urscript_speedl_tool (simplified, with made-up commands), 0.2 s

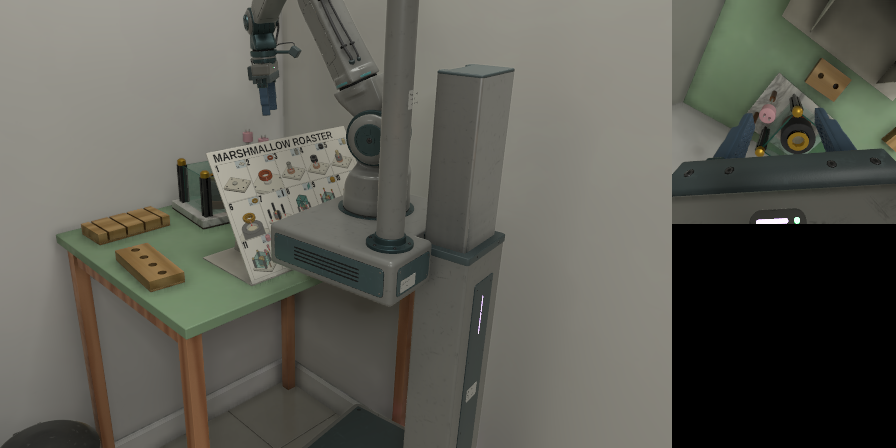R -174 318 1638, 9 100 -1, -13 0 -99, 70. Base. Camera 617, 1 37 93, 100 -2 0

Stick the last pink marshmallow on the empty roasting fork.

speedl(in_tool([0.126, 0.140, -0.065, 0.00, -0.23, 0.02]), a=5)
rq_move(93)
set_base([0.000, 0.000, 0.00])
